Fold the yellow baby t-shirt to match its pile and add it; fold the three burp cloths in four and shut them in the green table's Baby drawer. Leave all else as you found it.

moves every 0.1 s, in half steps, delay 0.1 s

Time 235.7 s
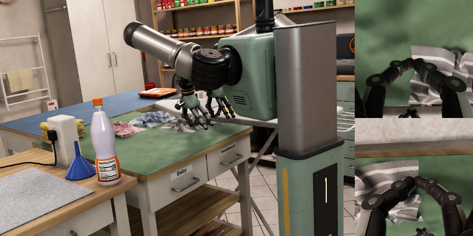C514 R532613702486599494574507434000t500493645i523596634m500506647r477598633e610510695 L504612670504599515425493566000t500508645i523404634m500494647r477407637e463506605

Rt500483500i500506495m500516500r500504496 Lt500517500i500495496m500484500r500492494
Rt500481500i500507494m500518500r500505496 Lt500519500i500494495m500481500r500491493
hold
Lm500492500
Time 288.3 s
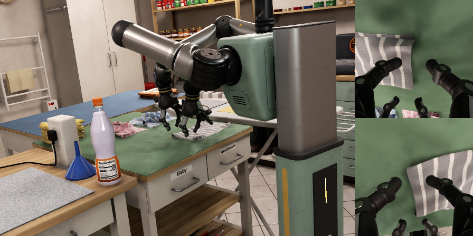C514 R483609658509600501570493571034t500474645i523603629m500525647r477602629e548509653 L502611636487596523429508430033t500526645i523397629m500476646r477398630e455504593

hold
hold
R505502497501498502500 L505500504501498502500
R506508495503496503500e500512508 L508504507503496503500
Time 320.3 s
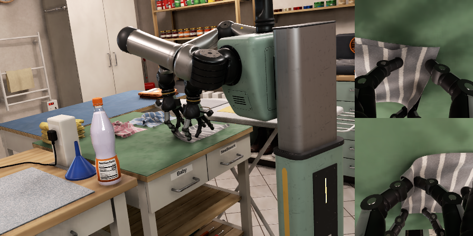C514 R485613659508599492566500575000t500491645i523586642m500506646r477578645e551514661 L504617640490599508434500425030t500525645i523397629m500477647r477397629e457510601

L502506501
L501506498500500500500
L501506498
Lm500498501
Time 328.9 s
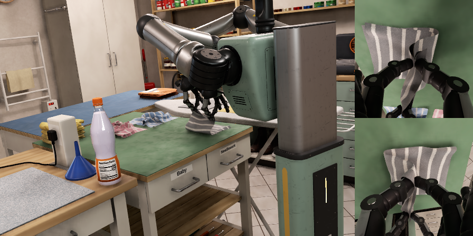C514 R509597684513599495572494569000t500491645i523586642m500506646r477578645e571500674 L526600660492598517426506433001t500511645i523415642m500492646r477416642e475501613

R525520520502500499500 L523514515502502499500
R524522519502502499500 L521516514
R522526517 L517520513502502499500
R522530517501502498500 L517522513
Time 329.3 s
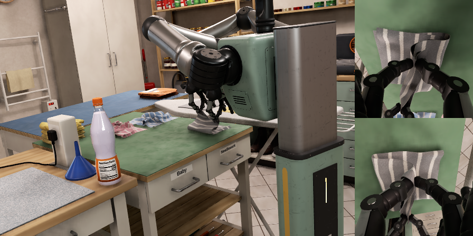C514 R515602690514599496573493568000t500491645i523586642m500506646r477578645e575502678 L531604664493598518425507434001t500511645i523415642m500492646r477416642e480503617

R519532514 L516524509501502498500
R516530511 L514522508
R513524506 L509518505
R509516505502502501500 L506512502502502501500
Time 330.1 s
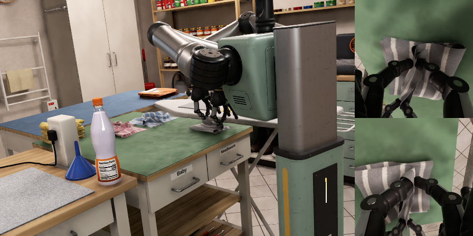C514 R520611694514599496574492566000t500491645i523586642m500506646r477578645e577507682 L535611668494598519424508436001t500511645i523415642m500492646r477416642e483508621

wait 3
R499498496
hold
hold
R501498498
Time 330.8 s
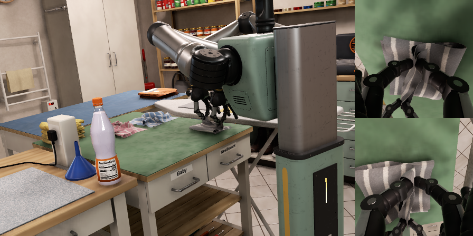C514 R520611694514599496574492566000t500491645i523586642m500506646r477578645e577507682 L535611668494598519424508436001t500511645i523415642m500492646r477416642e483508621

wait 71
R502500499t500509496i500502499m500486494r500502499 Lt500496498i500498499m500504498r500498499
Rt500498498i500507495m500499498r500512494 L502498499t500504499i500492495m500496500r500491494
R504500501t500487500i500514490m500513500r500519488 L504500501t500512500i500487491m500487501r500487491
R506500502t500484500m500518501r500516490 L506500502t500514500i500487491m500485501r500487491
R506500502t500484500i500511491m500519501r500513491 L506500502t500512500i500488491m500487501r500490493
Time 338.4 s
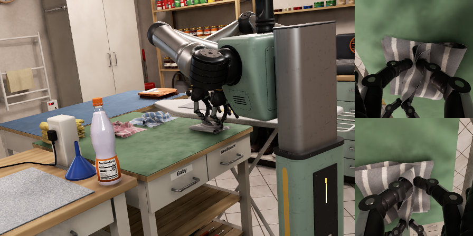C514 R520611694514599496574492566007t500486645i523593637m500510646r477591638e577507682 L536611668494598519424508436013t500516645i523407637m500486646r477407636e484508621

R504500501t500491500m500510501r500510492 L504500501498500499500r500493495
R504500501m500504500 L504500501r500495496
R504500501 L504500501
R506500502i500504496r500501499 L504500501
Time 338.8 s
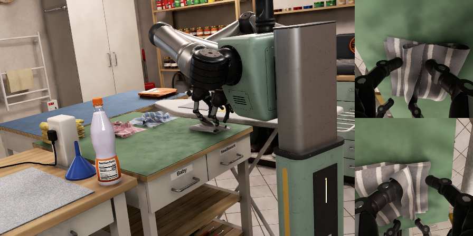C514 R521612695514599496574492566032t500475645i523599633m500524647r477601630e578508683 L536612669495598518424508436031t500525645i523398630m500476647r477398630e484509622

R506500502501498498500 L504500501
R506500502 L506500502
R504500501 L506500502501500498500
R504500501 L504500499
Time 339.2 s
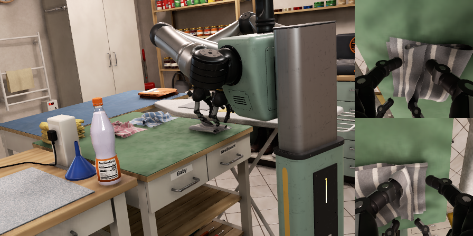C514 R522612696515599497574491567032t500474645i523599633m500524647r477602629e578508683 L537612670495598518424508436032t500525645i523398629m500476647r477397629e485509622

R504500499 L504500499
R504500499
L502500501
hold
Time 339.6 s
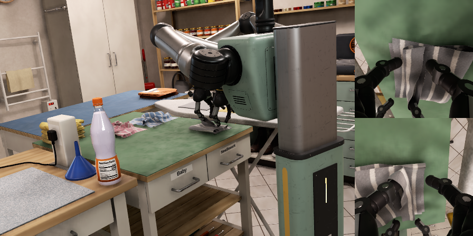C514 R523613696515599497574491567032t500474645i523599633m500524647r477602629e578508683 L538612670495598518424508436032t500525645i523398629m500476647r477397629e485510623

hold
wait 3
L499498496
hold
hold
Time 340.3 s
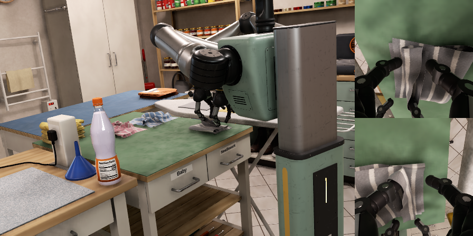C514 R523613696515599497574491567032t500474645i523599633m500524647r477602629e578508683 L538612670495598518424508436032t500525645i523398629m500476647r477397629e485510623

hold
R504500501 L502502501
R506500502502500499500 L504506501502500499500
R507500504505500497500 L506508502505500497500
R509500505 L507508504506500495500
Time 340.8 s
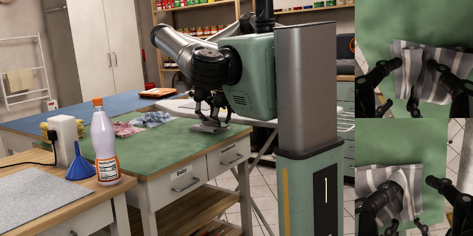C514 R523613697516599498574490567032t500474645i523599633m500524647r477602629e579508683 L538613671496598519424510436032t500525645i523398629m500476647r477397629e485510623

R511502505 L507504504
R511502505 L509502505
R511500505 L511500505
R509500505 L510498507
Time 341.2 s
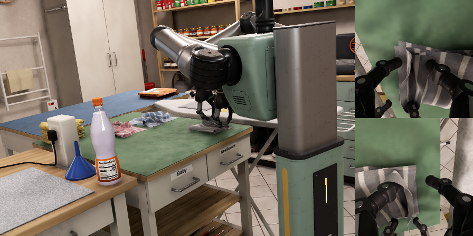C514 R526614699516599499574489567032t500474645i523599633m500524647r477602629e579508684 L540615672498598521424512436032t500525645i523398629m500476647r477397629e485512623

R509500505 L510498507e515498506
R509500505 L510500507
R508500507 L512498508
R508500507 L514498508
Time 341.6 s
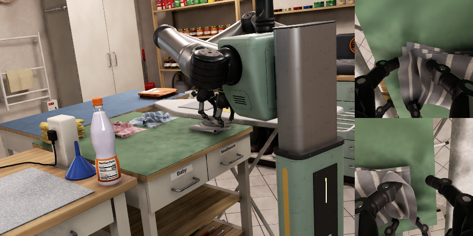C514 R527614700516599499573489567032t500474645i523599633m500524647r477602629e581508685 L542615675498598521424512436032t500526645i523398629m500476647r477397629e488512625

R509500505 L514498508
R509498505 L512500508
R507498504 L512500508
R508498502 L512498510
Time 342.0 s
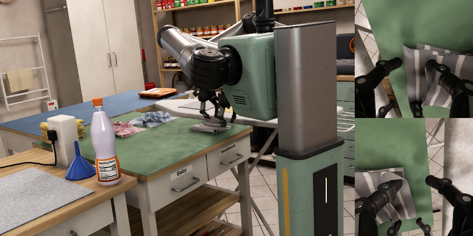C514 R529614702516599499574489567032t500474645i523599633m500524647r477602629e583508685 L546615677498598521424512436032t500526645i523398629m500476647r477397629e492513627

R506500502 L508498507
R504498501 L508498502
hold
hold
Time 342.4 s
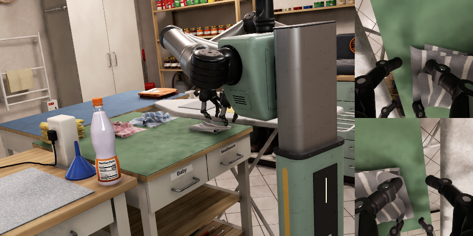C514 R530614703516599499574489567032t500474645i523599633m500524647r477602629e583508686 L547615679498598521424512436032t500526645i523398629m500476647r477397629e494513627

hold
L502498501
R501496498 L505500504
R501494498501500498500 L509500505
R501492498 L511500505
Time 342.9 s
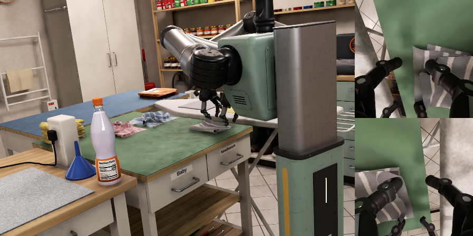C514 R530614703517599499574489567032t500474645i523599633m500524647r477602629e583507686 L548615680498598521424512436032t500526645i523398629m500476647r477397629e494513628

R501492498 L510498507502500499500
R502490499 L510498507
R502490499 L509498505
R501490498502502499500 L509498505
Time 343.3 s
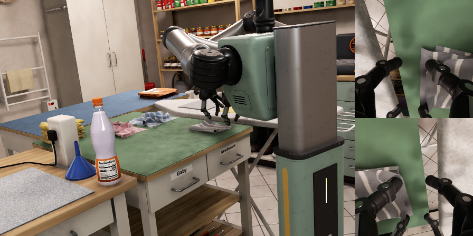C514 R531612703517599499573488567032t500474645i523599633m500524647r477602629e583506685 L551615682498598522424513436032t500526645i523398629m500476647r477397629e497514629

R501488498 L507498504501500498500
R501488498 L505496504
R502488499501498498500 L505494504
R502486499 L508494502502502499500
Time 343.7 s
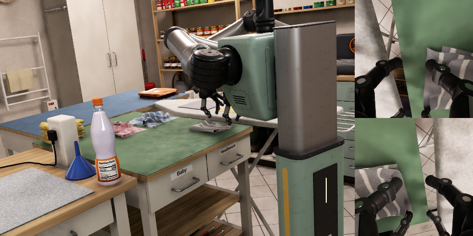C514 R531610704518598500574486566032t500474645i523599633m500524647r477602629e583505685 L552615683499598522424514436032t500526645i523398629m500476647r477397629e498514629

R502484499502500499500 L506492502
R502486499502500499500 L504490501
R502486499 L504488501
R502486499501500498500 L502490501
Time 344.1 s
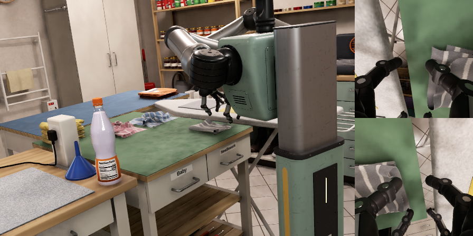C514 R531607704519598501573485566032t500474645i523599633m500524647r477602629e583504684 L553613684500597523424515437032t500526645i523398629m500476647r477397629e498514629

R502488499 L500492500
R501492498502500499500 L501494498
hold
hold
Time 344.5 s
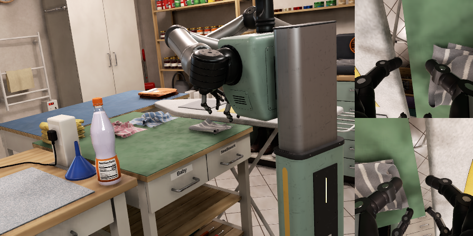C514 R532606704520598502573484566032t500474645i523599633m500524647r477602629e583502683 L554612684500597523424515437032t500526645i523398629m500476647r477397629e498513629

hold
R500482500498504501500t500499500m500501500 L493478490500502500500t500501500m500499500e490482491
R499464504495510503500 L482460482499506502500e480468484
R495456509496516505500 L469450472499510504500e467464476
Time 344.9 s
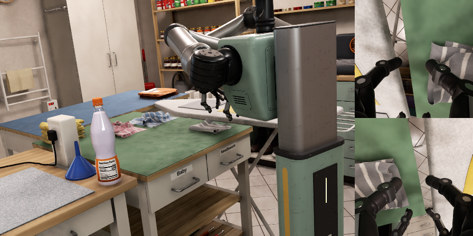C514 R532603705519598500575485565033t500474645i523599633m500524647r477602629e583502683 L552609683500597523423515438033t500526645i523398629m500475647r477397629e498512628

R493460510496522505500 L456452464497516503500e456464471
R490468512494526505500 L440458462497522503500
R487476515497528503500 L425464464497526503500
R487482515497530503500 L416472467496528505500
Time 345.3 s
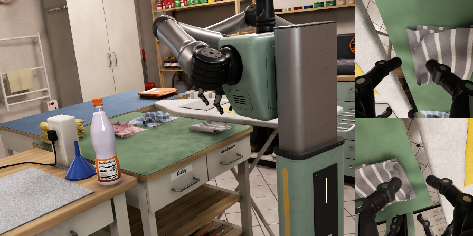C514 R530595708515599494585490551034t500474645i523599633m500525647r477602629e585500683 L542599676500598521415511449034t500526645i523398629m500475647r477397629e488503621

R485484515497530503500 L408476471496528505500
R487486515497530503500e483508495 L409482478497528503500e438482447
R485488515497530503500e484504491 L414486488497528503500
R485488515499530504500 L421490500499528504500
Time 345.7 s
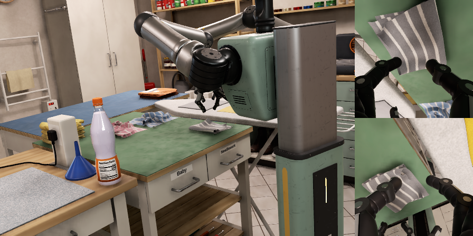C514 R526593712511599489595493530034t500474645i523599633m500525647r477602629e583501683 L522595671502598519406508468034t500526645i523398629m500475647r477397629e473498610

R486490513499530504500 L430496511499528504500
R486494513499530504500 L434500520499528504500
R485494515501530502500 L432502526501528504500
R485494515501532502500 L428504531501528504500
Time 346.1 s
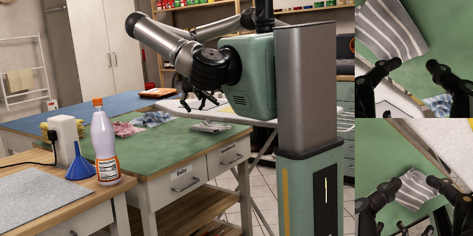C514 R522591716505599486600496505034t500474645i523599633m500525647r477602629e581504683 L504595675503598518400505492034t500526645i523398629m500475647r477397629e465498602

R484492512501532502500 L427506535501528502500
R484494512501532502500e485508496 L428508540501528502500e500510506
R484494512501532504500e487506496 L428510541501528504500e508508515
R486494511501532504500 L430510546501528502500e512514522
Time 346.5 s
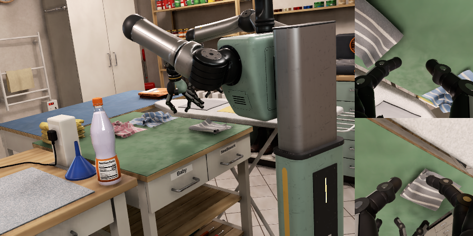C514 R518590719500599486598497483034t500474645i523599633m500525647r477602629e579505682 L489596682505598517401503511034t500526645i523398629m500475647r477397629e464500601

R486496511499532502500 L432512547501528502500
R486498511499532502500 L436514550501530504500
R487498509501530502500 L440516549501528504500e521542542
R490498507501528502500e494506498 L444520550501522502500e522554546
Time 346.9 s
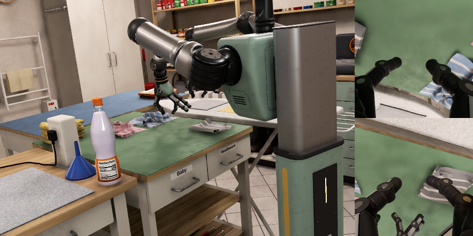C514 R514589722494599487590499457034t500474645i523599633m500525647r477602629e577508683 L472600694507599516406501535034t500526645i523398629m500475647r477397629e468506609

R490498505499526502500 L446528549501516502500e529564550
R491498504500524500500 L451534546501514502500e538574555
R493500502500522500500 L459536540502512501500
R496498501502516501500 L468528530501508502500
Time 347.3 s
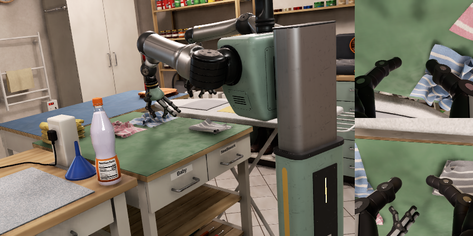C514 R512589723492599488582499442034t500474645i523599633m500525647r477602629e576509682 L462607704508599515410501545034t500526645i523398629m500475647r477397629e473516617

R500498500502512501500 L479518521503504503500
L493508510
R501498496500502500500
R501500496
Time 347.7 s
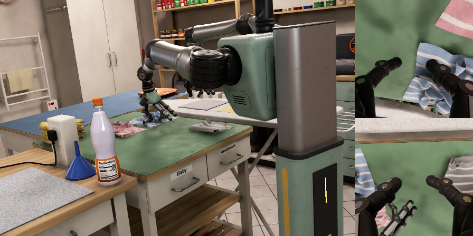C514 R511589724491599489577500436034t500474645i523599633m500525647r477602629e576509683 L458610708508598516412500547034t500526645i523398629m500475647r477397629e479524623

L499498496500500500500
hold
hold
hold
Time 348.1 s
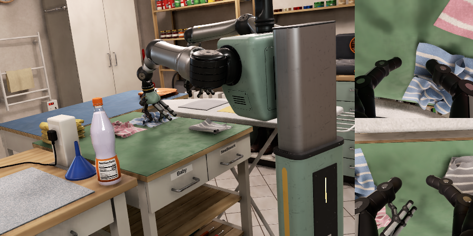C514 R511589724491599489577500436034t500474645i523599633m500525647r477602629e576510682 L458610708508598516412500547034t500526645i523398629m500475647r477397629e479524624

hold
R504498495 L502498492
R504498493
hold
L504498495
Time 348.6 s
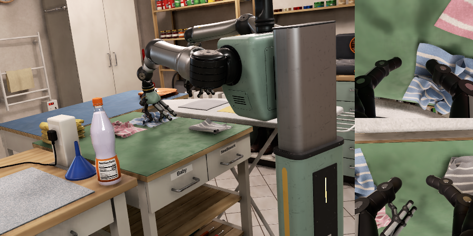C514 R511589724491599489577500436034t500474645i523599633m500525647r477602629e576509683 L458610708508598516412500547034t500526645i523398629m500475647r477397629e479524623

hold
R503500497
L501500496
L497504495
L495508494499502502500
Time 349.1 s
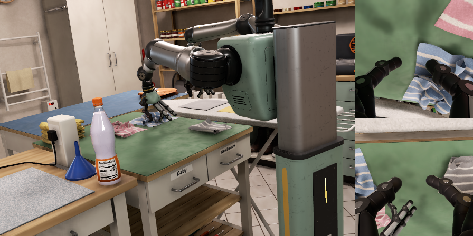C514 R511589724491599489577500436034t500474645i523599633m500525647r477602629e576509683 L458610708508598516412500547034t500526645i523398629m500475647r477397629e479524623

L495512496
L497514497501500502500
L499514496
L501514496
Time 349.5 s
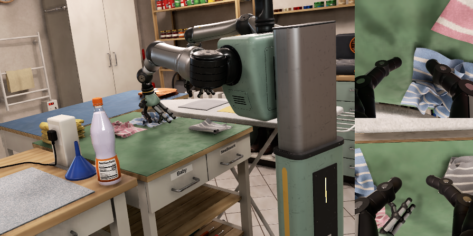C514 R511589724491599489577500436034t500474645i523599633m500525647r477602629e576509683 L457614708507599516412498548034t500526645i523398629m500475647r477397629e479526624

L501514496
L504510495
L502506494
L502504494
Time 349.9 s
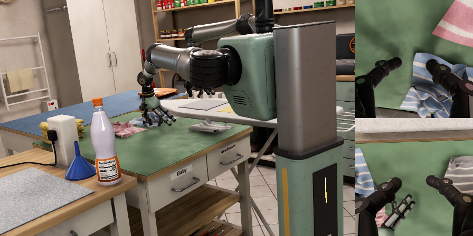C514 R511589724491599489577500436034t500474645i523599633m500525647r477602629e576509683 L457617708507599516412498548034t500526645i523398629m500475647r477397629e479528624

hold
hold
hold
L501500496
L501502496
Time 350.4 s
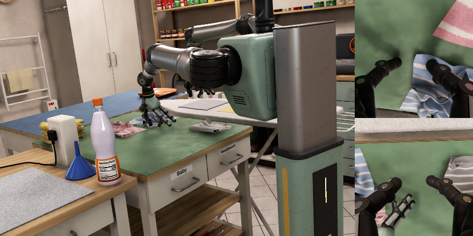C514 R511589724491599489577500436034t500474645i523599633m500525647r477602629e576509683 L457617708507599516412498548034t500526645i523398629m500475647r477397629e479528624

L503506497
L503506497
L503506497
hold
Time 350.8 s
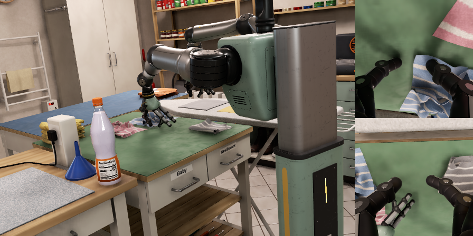C514 R511589724491599489577500436034t500474645i523599633m500525647r477602629e576509683 L457618708507599516412498548033t500526645i523398629m500475646r477397629e480530624

hold
L501506496
hold
Lm500499501
Lt500501500
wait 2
Lt500497501m500502501
Lt500496500m500504500
Lt500495500
Lt500494500m500505500
hold
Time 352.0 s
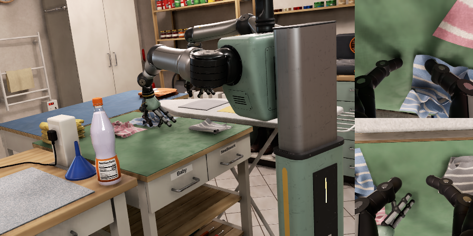C514 R511589724491599489577500436034t500474645i523599633m500525647r477602629e576509683 L457618708507599516412498548030t500524645i523398629m500477646r477397629e480530624

Lt500495500m500504501
Lt500494500m500504501
Lm500504500
Lt500494500m500505500
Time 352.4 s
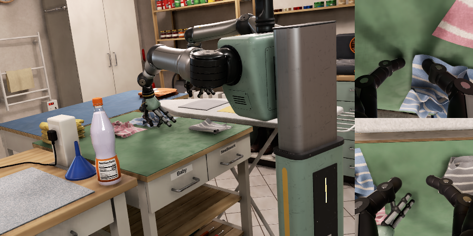C514 R511589724491599489577500436034t500474645i523599633m500525647r477602629e576509683 L457618708506598516412498548022t500520645i523398629m500480647r477397629e480529624

Lt500494500m500505500
Lt500494500m500505500
Lt500494500m500505500
Lt500494499m500505500
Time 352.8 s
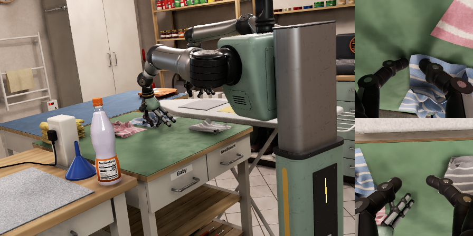C514 R511589724491599489577500436034t500474645i523599633m500525647r477602629e576509683 L456618709506598516412497548012t500515646i523398629m500486647r477397629e480529624

Lt500493499m500505500
L506506493t500493499m500505500
L506506493m500505500
Lt500495500m500505500
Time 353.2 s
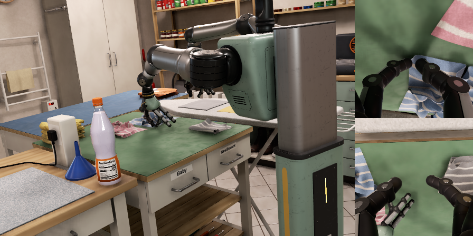C514 R511589724491599489577500436034t500474645i523599633m500525647r477602629e576509683 L456618709506598516412498548002t500510645i523398629m500491647r477397629e480529624

L504506493t500495500m500505500
Lt500495500m500505500
Lt500494500m500506500
Lt500495499m500505499
Lt500493497i500501500m500509496r500502501
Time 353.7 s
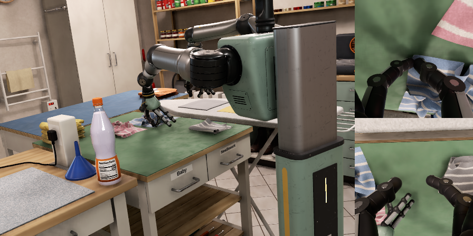C514 R511589724491599489577500436034t500474645i523599633m500525647r477602629e576509683 L457617708506598516412498548000t500508647i523398629m500494648r477397629e480529624

Lt500488494i500504503m500516492r500505504
Lt500486493i500506505m500520490r500506505
Li500506505r500506505
Li500506505r500506505
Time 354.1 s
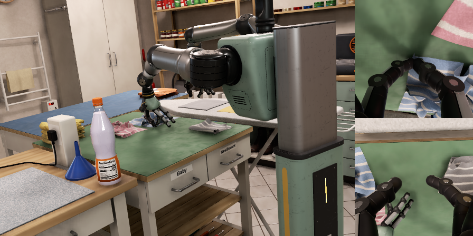C514 R511589724491599489577500436034t500474645i523599633m500525647r477602629e576509683 L456617709506598516412498548000t500506645i523402633m500495647r477402633e480529624

Li500506505r500506505
Li500507505r500507504
Li500507504r500507504
Li500504503r500506504
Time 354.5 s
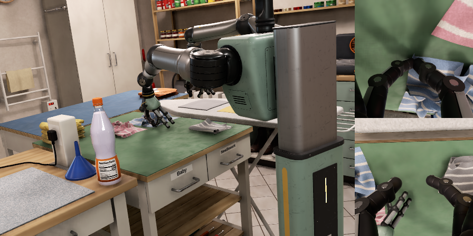C514 R511589724491599489577500436034t500474645i523599633m500525647r477602629e576509683 L457617709506598516412498548000t500507645i523411640m500495647r477411639e480529624

Li500505503r500507504
Li500505503r500507504
Li500502501r500505502
Li500502501r500504502
